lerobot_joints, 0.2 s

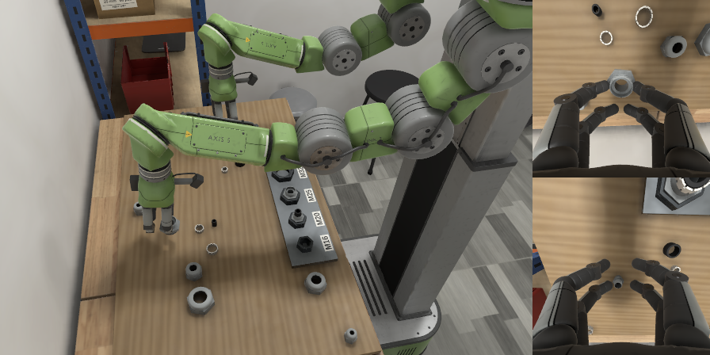R joints 0 -23 76 57 125 142 32, 475 -193 82, 0 1 -100, -5 100 1, 30, tips 18 -23 146, 18 23 146, -18 21 146, -18 -21 146. L joints -7 27 38 39 42 -122 -46, 653 130 92, 10 -1 -100, 9 100 0, 30, tips 18 22 146, 18 -24 147, -18 -11 142, -18 12 143. Torso joints 773. Base. Camera 547 740 832, -14 -68 -72, -98 19 1
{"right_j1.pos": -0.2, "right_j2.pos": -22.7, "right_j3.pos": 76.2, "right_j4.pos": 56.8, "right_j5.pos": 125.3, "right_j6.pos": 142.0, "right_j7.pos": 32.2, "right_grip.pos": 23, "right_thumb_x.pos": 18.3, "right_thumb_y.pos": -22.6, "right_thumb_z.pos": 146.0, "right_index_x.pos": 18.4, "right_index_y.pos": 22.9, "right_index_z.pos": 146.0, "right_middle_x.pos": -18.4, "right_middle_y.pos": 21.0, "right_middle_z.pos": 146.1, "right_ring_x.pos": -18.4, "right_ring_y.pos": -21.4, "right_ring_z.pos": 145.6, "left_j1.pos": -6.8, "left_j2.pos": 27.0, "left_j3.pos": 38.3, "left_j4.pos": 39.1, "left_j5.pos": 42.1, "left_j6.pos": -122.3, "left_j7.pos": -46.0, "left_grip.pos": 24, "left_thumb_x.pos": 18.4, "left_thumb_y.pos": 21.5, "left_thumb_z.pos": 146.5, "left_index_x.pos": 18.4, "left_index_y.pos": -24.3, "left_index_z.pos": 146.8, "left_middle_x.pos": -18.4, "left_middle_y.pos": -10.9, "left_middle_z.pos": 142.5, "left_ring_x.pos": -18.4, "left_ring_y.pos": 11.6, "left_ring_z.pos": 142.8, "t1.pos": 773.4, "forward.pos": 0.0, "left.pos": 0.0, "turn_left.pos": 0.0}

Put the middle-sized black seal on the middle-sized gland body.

{"right_j1.pos": 4.7, "right_j2.pos": -7.5, "right_j3.pos": 68.4, "right_j4.pos": 47.9, "right_j5.pos": 127.2, "right_j6.pos": 138.6, "right_j7.pos": 32.6, "right_grip.pos": 24, "right_thumb_x.pos": 18.3, "right_thumb_y.pos": -22.8, "right_thumb_z.pos": 146.7, "right_index_x.pos": 18.4, "right_index_y.pos": 23.2, "right_index_z.pos": 146.8, "right_middle_x.pos": -18.4, "right_middle_y.pos": 23.1, "right_middle_z.pos": 146.9, "right_ring_x.pos": -18.4, "right_ring_y.pos": -23.0, "right_ring_z.pos": 146.5, "left_j1.pos": -10.7, "left_j2.pos": 12.2, "left_j3.pos": 50.3, "left_j4.pos": 46.4, "left_j5.pos": 47.1, "left_j6.pos": -130.2, "left_j7.pos": -41.3, "left_grip.pos": 12, "left_thumb_x.pos": 18.4, "left_thumb_y.pos": 12.3, "left_thumb_z.pos": 143.4, "left_index_x.pos": 18.4, "left_index_y.pos": -8.4, "left_index_z.pos": 141.3, "left_middle_x.pos": -18.4, "left_middle_y.pos": -10.6, "left_middle_z.pos": 142.4, "left_ring_x.pos": -18.4, "left_ring_y.pos": 10.9, "left_ring_z.pos": 142.3, "t1.pos": 773.4, "forward.pos": 0.2, "left.pos": 0.1, "turn_left.pos": 0.0}
